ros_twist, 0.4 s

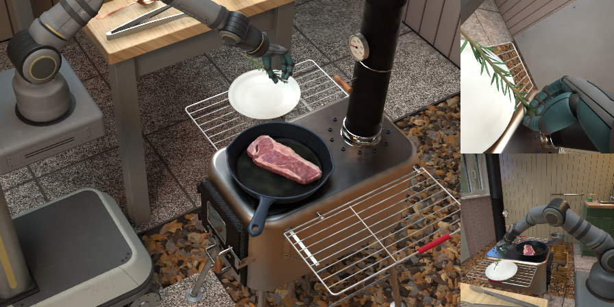R 631 -194 116, 6 -32 -94, 100 7 4, 15, tips 12 26 104, 18 54 105, 3 52 105. Camera -264 -1445 1427, 35 59 -72, 86 -51 1

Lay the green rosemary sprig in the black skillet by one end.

twist: {linear: {x: -0.040, y: -0.059, z: 0.014}, angular: {x: 0.04, y: -0.01, z: -0.09}}
gripper: {position: 0.000}
thumb: {thumb_x: 0.000, thumb_y: 0.000, thumb_z: 0.000}
index: {index_x: 0.000, index_y: 0.000, index_z: 0.000}
middle: {middle_x: 0.000, middle_y: 0.000, middle_z: 0.000}
